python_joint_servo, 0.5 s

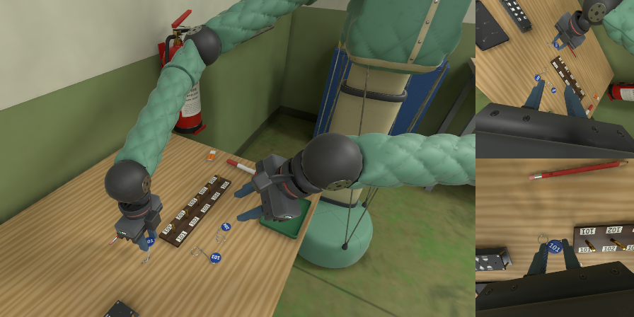R joints 58 42 -71 57 71 -75 -80, 924 -498 61, 0 0 -100, -100 -8 0, 28. L joints 60 7 -68 72 -103 60 1, 862 -267 240, 4 -66 -75, -79 -48 38, 39. Torso joints 888. Camera 1190 -146 640, -72 -30 -62, -40 92 2
right.servo_j([1.012, 0.728, -1.232, 1.001, 1.246, -1.301, -1.402])
right.gripper.move(0.028)
left.servo_j([1.040, 0.127, -1.179, 1.263, -1.795, 1.046, 0.013])
left.gripper.move(0.039)
torso.move(0.888)

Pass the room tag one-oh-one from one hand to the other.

right.servo_j([0.998, 0.638, -1.236, 0.951, 1.207, -1.280, -1.359])
right.gripper.move(0.025)
